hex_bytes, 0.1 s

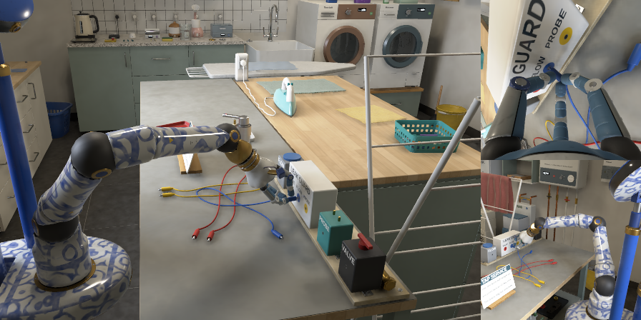R 132 569 1032, 65 75 16, -73 66 -16, 8, tips 0 -18 147, 8 4 146, -8 4 146. Base. Camera 634, 1 41 91, 100 -2 0

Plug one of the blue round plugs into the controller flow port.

7F67F3803800800800FFF800800800800800800800800800800800800
